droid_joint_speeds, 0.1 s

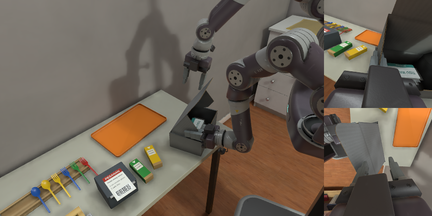R joints -22 38 8 91 1 34 -68, 508 -5 281, 15 7 -99, 99 0 15, 60. L joints -23 63 58 76 23 -96 7, 476 111 114, 98 2 -18, 2 -100 0, 6. Torso joints 820. Base. Camera 201 768 796, 41 -68 -61, -88 -48 -5

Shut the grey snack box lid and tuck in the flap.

[-0.03, -0.07, 0.07, 0.13, 0.00, -0.12, -0.02, 0.36, 0.00, 0.00, 0.00, 0.00, 0.00, 0.00, 0.00, 0.94, 0.000, 0.000, 0.000, 0.00]
